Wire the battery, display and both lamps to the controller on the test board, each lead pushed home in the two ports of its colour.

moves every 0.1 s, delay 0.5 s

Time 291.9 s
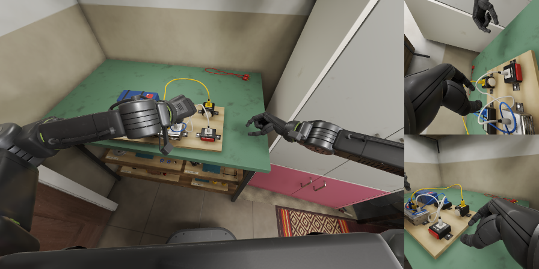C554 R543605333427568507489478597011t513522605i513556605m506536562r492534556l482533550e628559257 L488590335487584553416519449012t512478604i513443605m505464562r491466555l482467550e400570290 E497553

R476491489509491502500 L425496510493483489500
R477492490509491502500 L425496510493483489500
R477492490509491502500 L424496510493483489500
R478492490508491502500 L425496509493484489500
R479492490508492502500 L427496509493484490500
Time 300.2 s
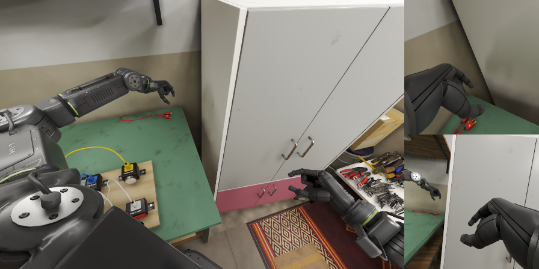C546 R563597299433561543506446584011t513522605i513556605m506536562r492534556l482533550e624571195 L465596401540591507472520406024t513486604i513435605m505464562r491466555l482467550e402561311 E529546

L483543524492480486500
L486545520493482488500
L489546516494486490500
L493542510496490494500
L496536505
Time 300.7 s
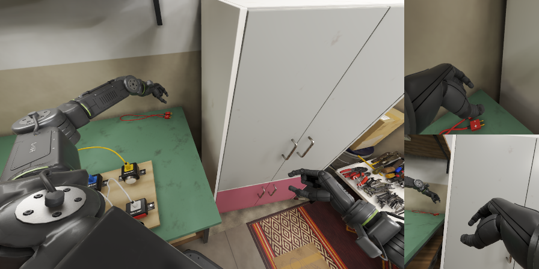C546 R563597299433561543506446584011t513522605i513556605m506536562r492534556l482533550e624571195 L455606415556582509501511401024t513486604i513435605m505464562r491466555l482467550e408567316 E529546

L499524501
Le507504503
L500504499
hold
hold
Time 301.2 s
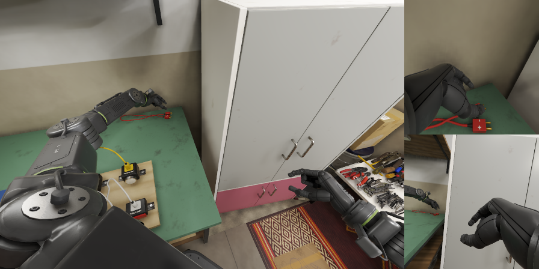C546 R563597299433561543506446584011t513522605i513556605m506536562r492534556l482533550e624571195 L451623422565574514521500402024t513486604i513435605m505464562r491466555l482467550e417576320 E529546

hold
L500504500
L499509501
L500511500
L501510498
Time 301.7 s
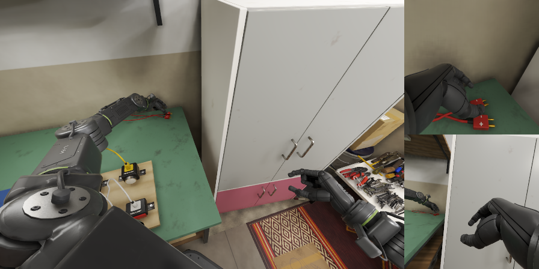C546 R563597299433561543506446584011t513522605i513556605m506536562r492534556l482533550e624572195 L451628423565574515523500403024t513486604i513435605m505464562r491466555l482467550e419579321 E529546

L501506495
L502503491
L502501490
L502501490
L502500493
hold
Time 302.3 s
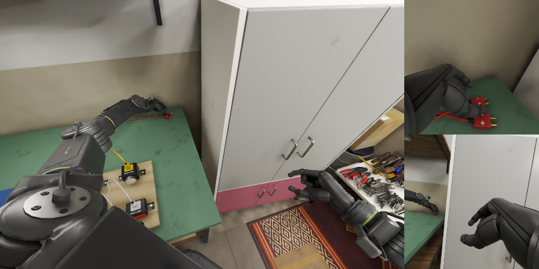C546 R563597299433561543506446584011t513522605i513556605m506536562r492534556l482533550e624572195 L450631423565574515523500403024t513486604i513435605m505464562r491466555l482467550e421580321 E529546

hold
Lt498501501
Lt498502501
hold
hold
